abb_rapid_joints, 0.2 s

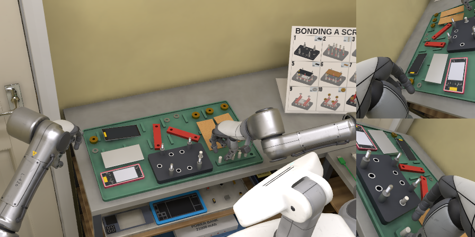R joints 69 64 -75 135 44 -62 66, 569 -114 906, 5 2 -100, 86 50 5, 12, tips 15 31 134, 16 71 135, 7 47 80, -11 43 71. L joints 40 67 -13 115 87 -83 1, 605 337 999, 0 0 -100, -71 71 0, 36, tips 13 -15 127, 16 -87 128, 7 -47 80, -11 -44 71. Torso joints 628. Base. Camera -352 407 2049, 67 -27 -69, -33 -94 5
T_ROB_R: MoveAbsJ [69.1,64.4,-75.2,134.6,44.0,-61.7,66.4], vmax, fine, tool0;
T_ROB_R: g_MoveTo 11.9;
T_ROB_R: Set_thumb [15.3,30.9,134.3];
T_ROB_R: Set_index [16.3,71.1,135.5];
T_ROB_R: Set_middle [7.1,47.1,79.7];
T_ROB_R: Set_ring [-10.8,43.2,71.1];
T_ROB_L: MoveAbsJ [39.9,67.4,-12.5,115.5,86.7,-82.7,1.4], vmax, fine, tool0;
T_ROB_L: g_MoveTo 36.0;
T_ROB_L: Set_thumb [13.4,-14.9,126.6];
T_ROB_L: Set_index [16.1,-87.0,128.1];
T_ROB_L: Set_middle [7.0,-47.1,79.8];
T_ROB_L: Set_ring [-11.0,-43.5,71.4];
Set_torso [627.5];
Set_base [0.0,0.0,0.0];

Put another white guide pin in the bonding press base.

T_ROB_R: MoveAbsJ [68.4,64.2,-75.4,134.4,43.2,-61.4,66.4], vmax, fine, tool0;
T_ROB_R: Set_thumb [15.2,30.8,134.3];
T_ROB_R: Set_index [15.8,70.4,135.4];
T_ROB_R: Set_middle [6.3,46.8,79.2];
T_ROB_R: Set_ring [-10.9,43.4,70.8];
T_ROB_L: g_MoveTo 36.5;
T_ROB_L: Set_thumb [13.3,-14.8,126.5];
T_ROB_L: Set_index [15.8,-87.3,128.2];
T_ROB_L: Set_middle [7.0,-47.1,79.9];
T_ROB_L: Set_ring [-11.1,-43.4,71.7];
Set_base [0.2,-0.2,0.0];
